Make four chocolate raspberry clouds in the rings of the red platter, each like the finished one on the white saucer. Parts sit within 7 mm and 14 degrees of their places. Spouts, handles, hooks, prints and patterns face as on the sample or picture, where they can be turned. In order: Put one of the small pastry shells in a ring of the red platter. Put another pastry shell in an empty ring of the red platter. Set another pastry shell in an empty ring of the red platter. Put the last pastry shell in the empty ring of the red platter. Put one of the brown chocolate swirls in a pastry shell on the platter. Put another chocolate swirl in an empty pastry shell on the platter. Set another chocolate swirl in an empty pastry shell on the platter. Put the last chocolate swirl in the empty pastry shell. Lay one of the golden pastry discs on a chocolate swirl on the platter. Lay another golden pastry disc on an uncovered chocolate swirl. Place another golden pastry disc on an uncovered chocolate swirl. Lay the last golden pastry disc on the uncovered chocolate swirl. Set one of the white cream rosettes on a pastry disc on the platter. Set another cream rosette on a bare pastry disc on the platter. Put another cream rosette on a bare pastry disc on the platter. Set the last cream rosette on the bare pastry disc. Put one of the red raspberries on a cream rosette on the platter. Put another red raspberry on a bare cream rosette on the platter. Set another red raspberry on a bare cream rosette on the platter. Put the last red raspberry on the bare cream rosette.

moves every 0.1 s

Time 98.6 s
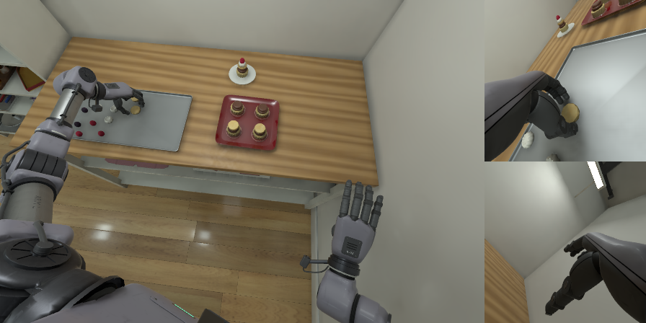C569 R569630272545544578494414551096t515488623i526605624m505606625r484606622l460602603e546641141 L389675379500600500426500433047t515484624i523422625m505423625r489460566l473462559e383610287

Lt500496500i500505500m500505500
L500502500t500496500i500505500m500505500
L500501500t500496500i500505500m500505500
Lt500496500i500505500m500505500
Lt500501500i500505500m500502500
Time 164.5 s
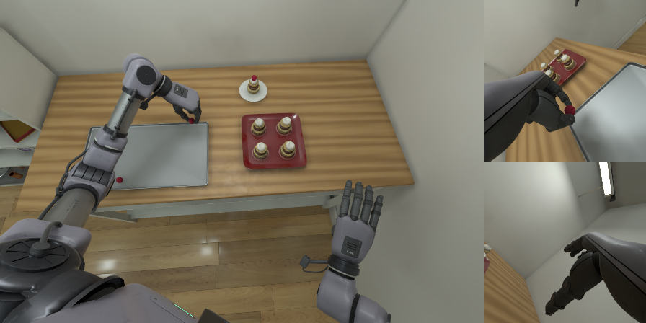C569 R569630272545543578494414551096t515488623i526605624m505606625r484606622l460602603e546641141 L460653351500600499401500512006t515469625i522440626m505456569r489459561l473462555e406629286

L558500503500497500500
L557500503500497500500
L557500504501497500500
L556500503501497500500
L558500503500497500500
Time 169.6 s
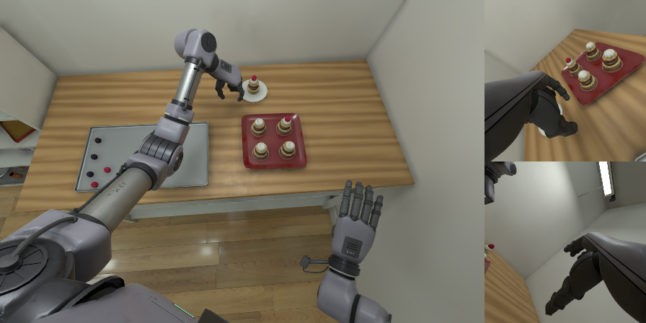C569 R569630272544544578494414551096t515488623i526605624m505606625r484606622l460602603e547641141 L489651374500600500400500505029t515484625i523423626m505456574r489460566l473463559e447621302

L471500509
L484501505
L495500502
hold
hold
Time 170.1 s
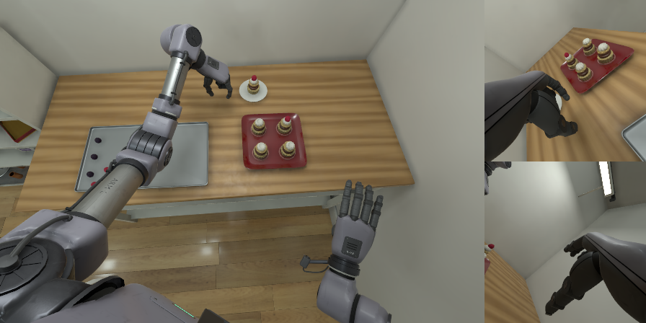C569 R569630272545544578494414551096t515488623i526605624m505606625r484606622l460602603e547641141 L481651376500600500400500505029t515484625i523423626m505456574r489460566l473463559e442619304

L500500500 B499500501
B494501508
B484503520
B473505535
B462506549
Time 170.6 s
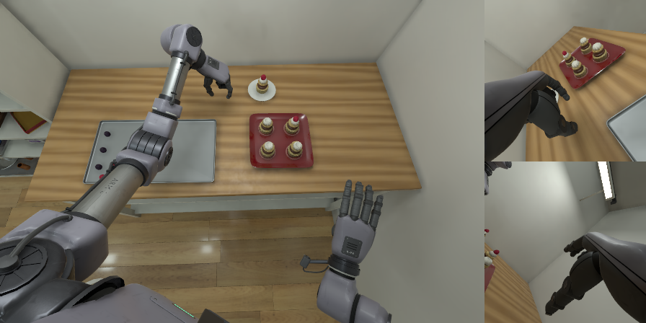C569 R569630272545543578493414551096t515488623i526605624m505606625r484606622l460602603e546641140 L481651376500600500400500505029t515484625i523423626m505456574r489460566l473463559e442619304

B453507560
B446508569
B442508574
B441508575
B442507574
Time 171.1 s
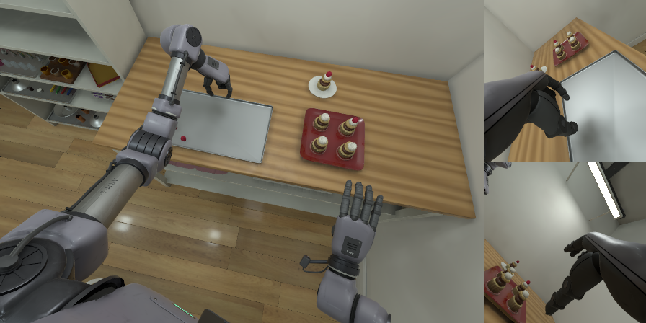C569 R569631272545544578494414551096t515488623i526605624m505606625r484606622l460602603e546641141 L481651376500600500400500505029t515484625i523423626m505456574r489460566l473463559e442619304

B445507570
B451507563
B459506553
B469505541
B480503526
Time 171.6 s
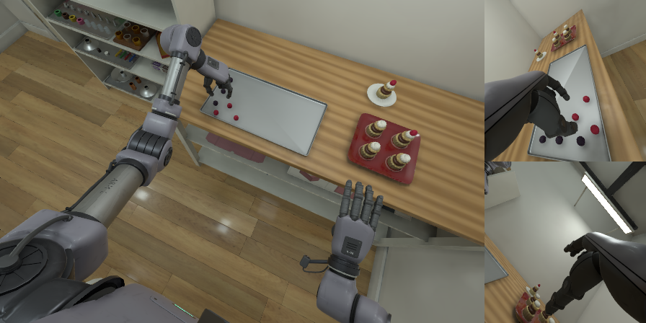C569 R569631272545544578494414551096t515488623i526605624m505606625r484606622l460602603e546641141 L481651376500600500400500505029t515484625i523423626m505456574r489460566l473463559e442619304

B492501511
hold
hold
hold
hold
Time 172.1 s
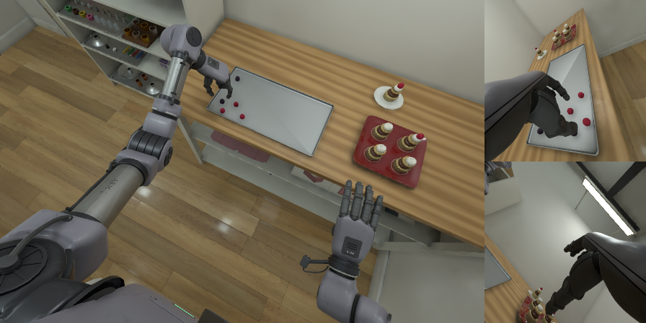C569 R569630272545543578494414551096t515488623i526605624m505606625r484606622l460602603e546641141 L481651376500600500400500505029t515484625i523423626m505456574r489460566l473463559e442619304

hold
hold
L501515502500503500500t501497500i500503500
L501531504500506500500t500493500i499506500
L502543503500505500500
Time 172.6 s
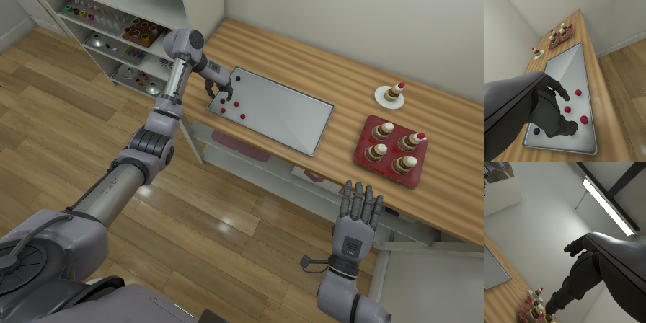C569 R569630272545544578494414551096t515488623i526605624m505606625r484606622l460602603e547641141 L481657377500600500400500509025t515482625i523426626m505456574r489460566l473463559e444618305

L502545502500503500500t500494500i499506500
L500541500t500494500i499506500
L499531500t500494500i499506500
L500520500t500494499i499507499
L501510500t500494499i499507499
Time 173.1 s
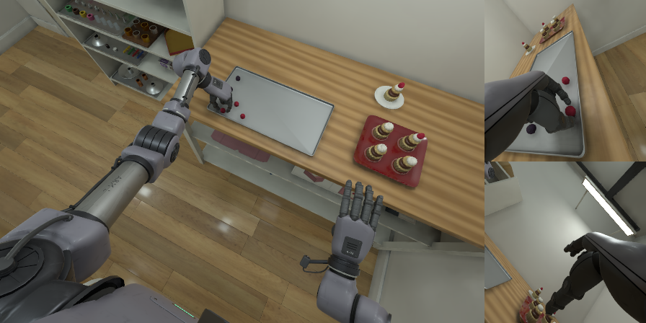C569 R569630272545544578494414551096t515488623i526605624m505606625r484606622l460602603e546641141 L482675377500600499401500512011t515472625i522436626m505456574r489460566l473463559e447616305

Lt500495500i499506500
L500501501t500501500i500501500
Lt501497499i500503499m500500499r500500499l500500499
Lm500500497r500500497l500500498
Lt501494499i500505499
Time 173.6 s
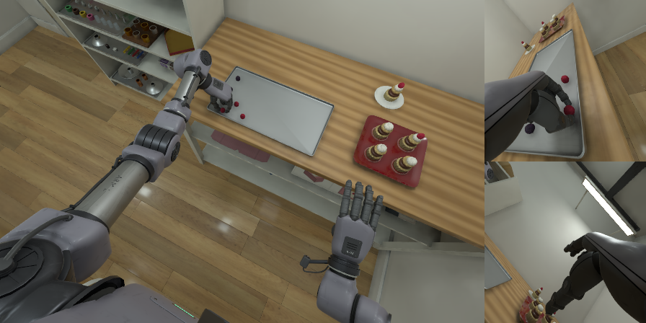C569 R569630272545544578494414551096t515488623i526605624m505606625r484606622l460602603e546641141 L482676378500600500401500512007t515470624i522439625m505456573r489460565l473463558e448616306

Lm500500497r500500497l500500498
Lm500500497r500499498l500499498
hold
L500499499
L500492499500499500500
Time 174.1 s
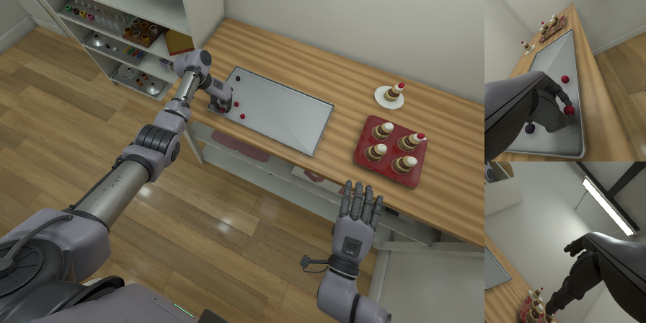C569 R569630272545544578494414551096t515488623i526605624m505606625r484606622l460602603e547641141 L482676378500600500401500512006t515469624i522440626m505456569r489459561l473462556e448616306

L501483500500496500500
L506472502500490500500
L513465502500485500500
L522465504500482500500
L531471506500481500500
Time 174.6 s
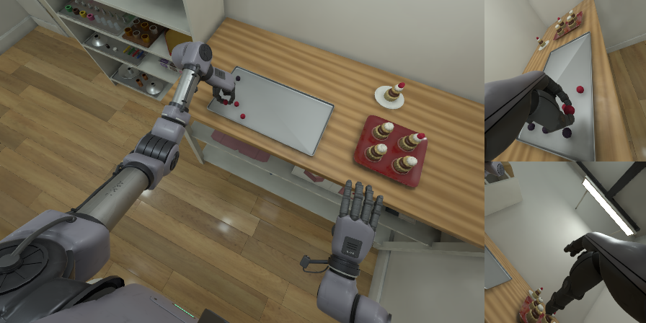C569 R569630272545544578494414551096t515488623i526605624m505606625r484606622l460602603e547641141 L487662378500600500400500492006t515469624i522440626m505456569r488459561l473462556e447621302

L538477507500481500500
L542483507500481500500
L542489508500481500500
L542493508500481500500
L539496507501483500500
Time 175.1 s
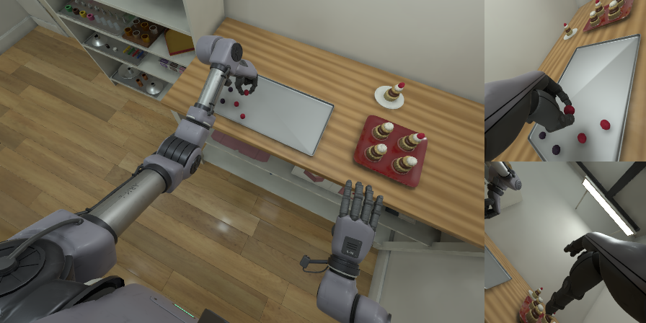C569 R569630272545543578494414551096t515488623i526605624m505606625r484606622l460602603e546641141 L508654382500600499409500458006t515469624i522440626m505456569r489459561l473462556e463619299

L532498505501487500500
L519500503501492500500
L507500502
hold
hold
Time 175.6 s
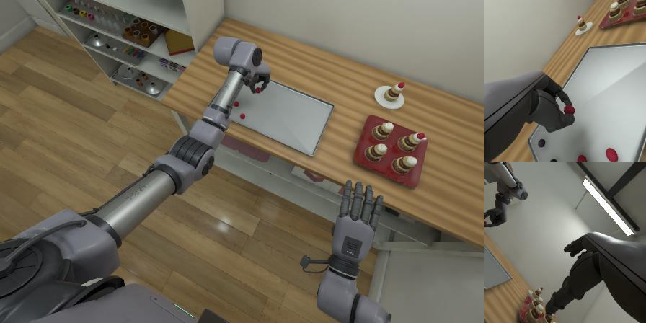C569 R569630272545544578494414551096t515488623i526605624m505606625r484606622l460602603e546641141 L517653384500600500415500447006t515469624i522440626m505456569r489459561l473462556e470617298

B501499499
B503494495
B508484486
B514471475
B519460466
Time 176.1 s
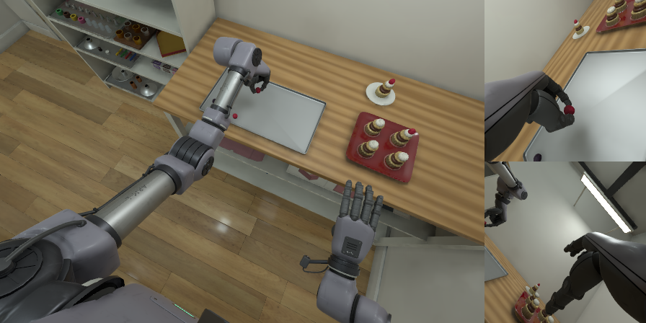C569 R569631272545544578494414551096t515488623i526605624m505606625r484606622l460602603e547641141 L516653384500600500415500447006t515469624i522440626m505456569r488459561l473462556e470617298

B522450458
B525444452
B527440449
B527440448
B526442450
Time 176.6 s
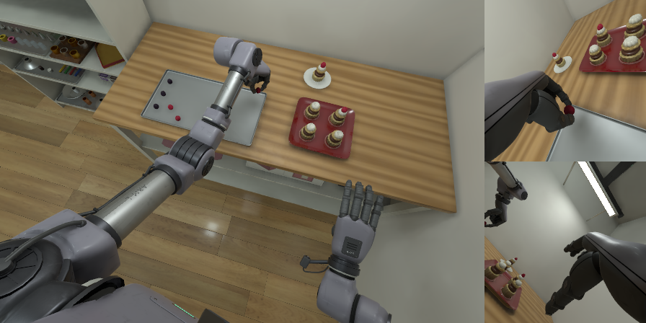C569 R569630272545543578493414551096t515488623i526605624m505606625r484606622l460602603e546641140 L517653384500600500415500447006t515469624i522440626m505456569r489459561l473462556e470617298

B524446453
B521453460
B517462467
B513473476
B507487488
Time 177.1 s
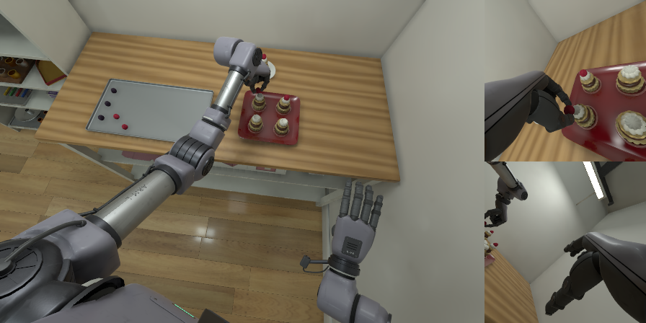C569 R569630272545543578493414551096t515488623i526605624m505606625r484606622l460602603e546641141 L517653384500600500415500447006t515469624i522440626m505456569r489459561l473462556e469617298

hold
hold
hold
hold
hold
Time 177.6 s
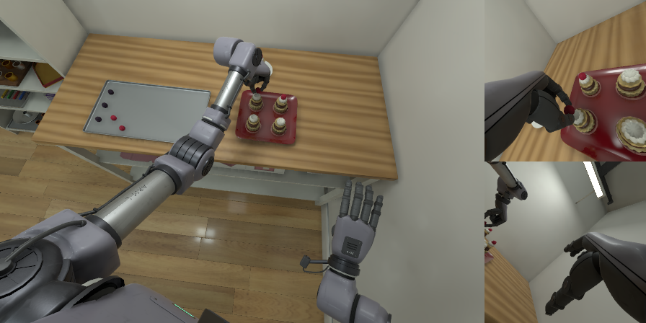C569 R569630272545544578494414551096t515488623i526605624m505606625r484606622l460602603e546641141 L517653384500600500415500447006t515469624i522440626m505456569r488459561l473462556e470617298

hold
hold
L498506501t500497499i500505498r500500499l500500499
L497511503
L497515502
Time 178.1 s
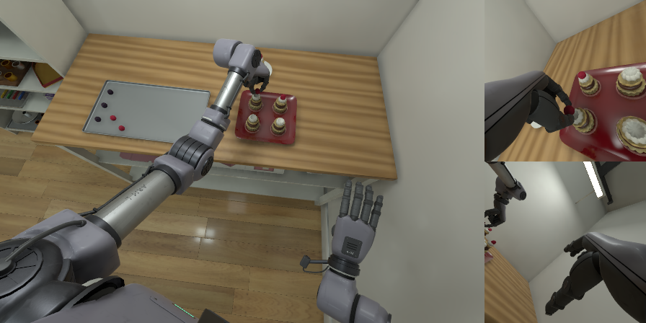C569 R569630272545544578494414551096t515488623i526605624m505606625r484606622l460602603e546641141 L516656384500600500415500447006t514470624i522440625m505456569r488459561l473462555e469617298

L498513501
L499510500
L500505500
hold
hold
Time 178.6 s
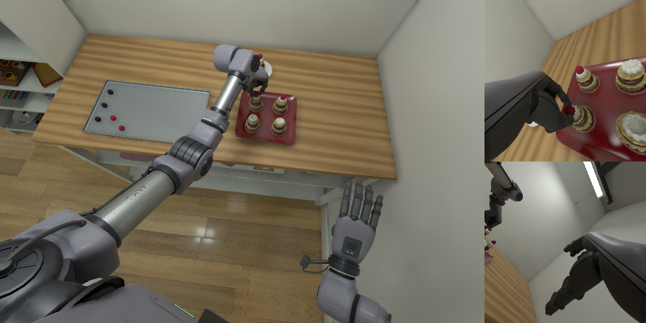C569 R569630272545544578494414551096t515488623i526605624m505606625r484606622l460602603e547641141 L516660385500600500415500447006t514470624i522441625m505456569r488459561l473462555e469617298

L500500500
hold
hold
L499500500
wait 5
Lt501498500i500502500
L500500500500499500500t500501500i500501500
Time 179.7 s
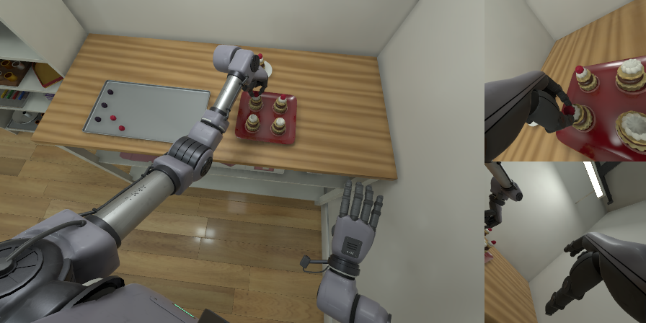C569 R569630272545544578494414551096t515488623i526605624m505606625r484606622l460602603e547641141 L516660385500600500415500447007t514470624i522440625m505456569r488459561l473462555e469618298

L500500500500498500500i500499500
Lt500501500
L500499500500499500500t500501500i500499500
L500497500500499500500i500498500
L500490500t500504500i500495500
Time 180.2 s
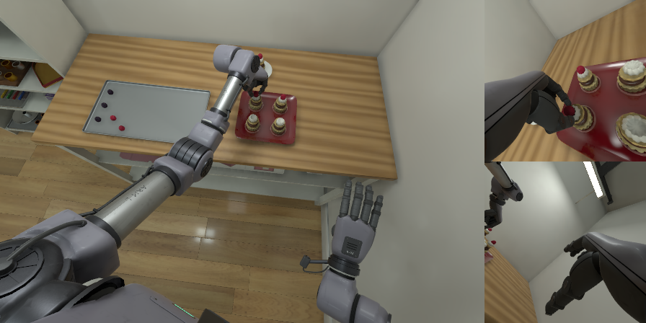C569 R569630272545544578494414551096t515488623i526605624m505606625r484606622l460602603e547641141 L515659385500600500417500445010t514472625i522438625m505456569r488459561l473462555e469618297

L498484500t501507500i501491500m500500503r500501503l500500502
L483480498t501509500i501489500m500500504r500501504l500501503
L466482496t501506500m500500504r500501504l500501504
L452490494r500500503
L445496494499500500500m500500502
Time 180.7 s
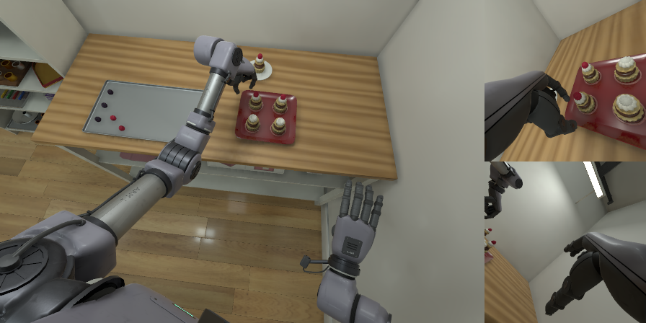C569 R569630272544544578494414551096t515488623i526605624m505606625r484606622l460602603e547641141 L501651383500600501417500445024t515481625i523427625m505456573r489460565l473463559e461623297

L443500494m500500501
L442500494
L442501493
L443501493
L442500493499501500500
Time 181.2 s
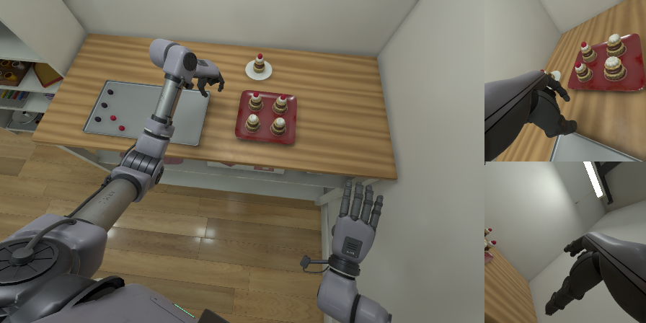C569 R569630272544544578494414551096t515488623i526605624m505606625r484606622l460602603e547641141 L471651380500600500417500445025t515481625i523426625m505456574r489460566l473463559e434629295

L443500494
L442500494
L444500494
L443500494
L443500494
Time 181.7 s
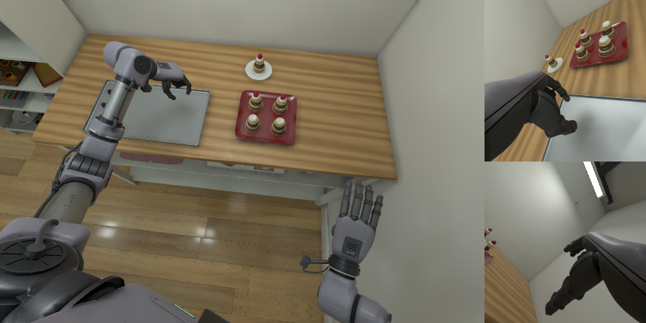C569 R569630272544544578494414551096t515488623i526605624m505606625r484606622l460602603e547641141 L441651377500600500416500446025t515481625i523426625m505456574r489460566l473463559e402623290

L442500493
L442500493
L443500493500501500500
L444500494
L444501494
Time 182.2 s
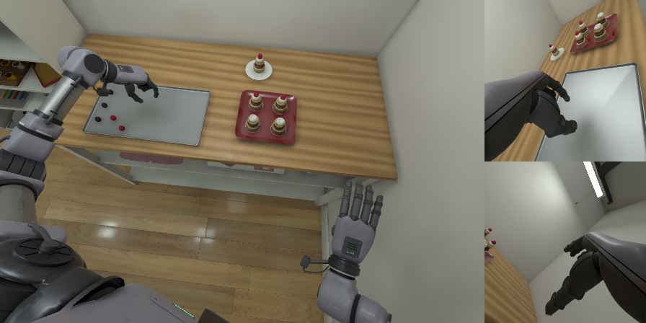C569 R569630272544544578494414551096t515488623i526605624m505606625r484606622l460602603e547641141 L411651373500600500416500446025t515481625i523426625m505456574r489460566l473463559e376604283

L442501494
L442502493
L443505493
L445510493
L448514494
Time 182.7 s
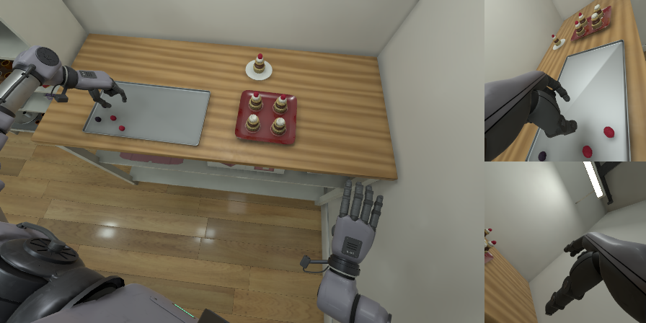C569 R569630272544544578494414551096t515488623i526605624m505606625r484606622l460602603e547641141 L382654370500600500416500446025t515481625i523426625m505456574r489460566l473463559e367588281

L454522495
L463530495500501500500
L479531496
L492525498
L498515500499500501500
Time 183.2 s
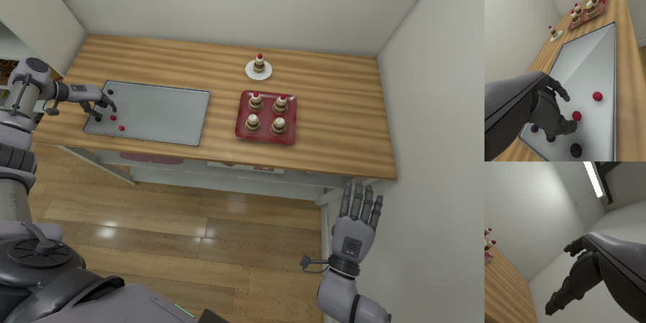C569 R569630272545544578494414551096t515488623i526605624m505606625r484606622l460602603e546641141 L368667368501600500415501447025t515481625i523426625m505456574r489460566l473463559e375598286

L500506501
hold
hold
L500507501t500497500i500501500
L500515503501500501500t500494500i500504500
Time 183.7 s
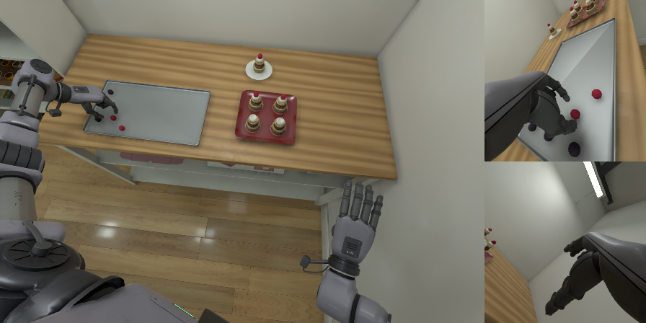C569 R569630272545544578494414551096t515488623i526605624m505606625r484606622l460602603e547641141 L368670369500600499415500447023t515480625i523427625m505456574r489460566l473463559e378600288

L501519503
L500518501t500495500i500504500
L500512500t500495500i500504500
L500506500i500504500
Lt500495500i500504500
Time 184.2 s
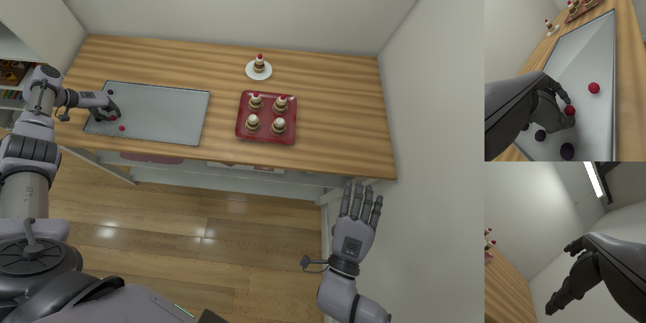C569 R569630272545544578494414551096t515488623i526605624m505606625r484606622l460602603e546641141 L368676369500600500415500447012t515472625i522434625m505456574r489460566l473463559e384603292

L499501500t500495500i500504500
L500501500i500504500
Lt500495500i500504500
Lt500498499i500501499
Lt500496499i500503499m500500498r500500498l500500499
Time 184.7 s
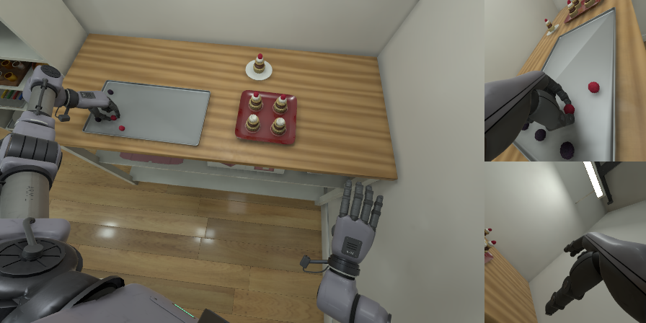C569 R569630272545544578494414551096t515488623i526605624m505606625r484606622l460602603e547641141 L368676369499600500415499447007t515468625i522436625m505456574r489460566l473463559e384603293

Lm500500497r500500497l500500498
Lt501495499i500504499m500500497
L500499500m500500497r500500497l500500498
L500492500r500499498l500499498
L501482500m500500498
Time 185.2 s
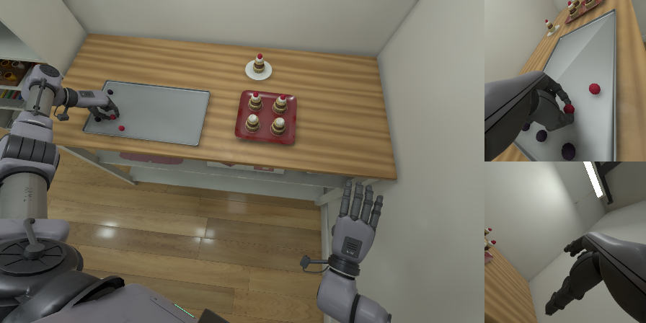C569 R569630272545544578494414551096t515488623i526605624m505606625r484606622l460602603e546641141 L368674369499600500415500447006t515467624i522437625m505456570r489459561l473462556e383603292

L506470500500501500500
L515462499
L529463498500502499500
L542469497500502499500
L551477497500502499500
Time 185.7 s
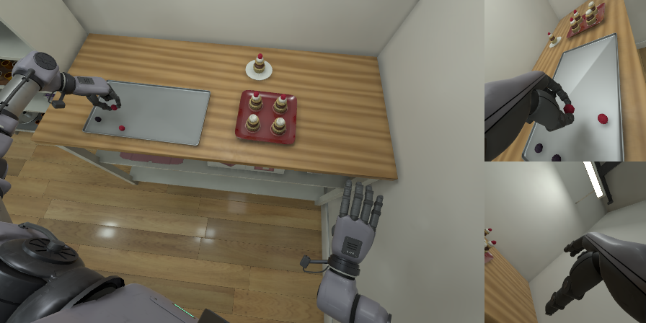C569 R569630272545544578494414551096t515488623i526605624m505606625r484606622l460602603e547641141 L382657368499600500414499449005t515467624i522437625m505456569r488459561l473462556e368591281

L554485496500502499500
L554490496500502499500
L555493496500502499500
L554497496
L556499497500502499500
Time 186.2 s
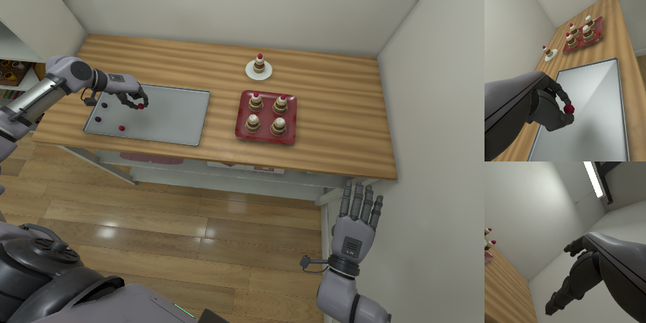C569 R569630272545543578494414551096t515488623i526605624m505606625r484606622l460602603e546641141 L410653366499600500412499452005t515467624i522437625m505456569r488459561l473462556e367589279

L556499497
L557499497500502499500
L554500497
L555500497500502499500
L555500496500502500500
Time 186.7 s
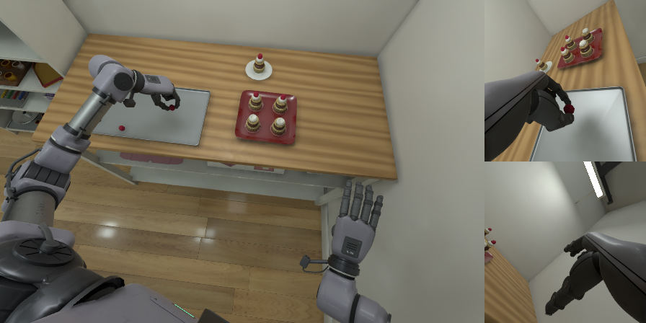C569 R569630272545544578494414551096t515488623i526605624m505606625r484606622l460602603e546641141 L440653364501600500411500455005t515467624i522437625m505456569r488459561l473462556e383615281

L556500496500502500500
L555500496501502500500
L554499496
L556499496500502500500
L555500497
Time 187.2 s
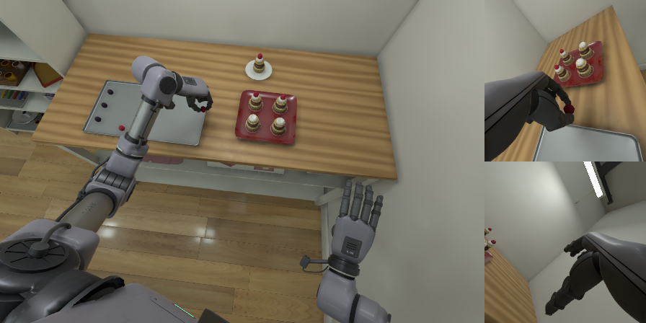C569 R569630272545543578494414551096t515488623i526605624m505606625r484606622l460602603e546641141 L469653362501600500409501458005t515467624i522437625m505456569r488459561l473462556e414634284

L556500497500502500500
L555500496500502500500
L556499495500502500500
L555500496500502500500
L553500496500502500500
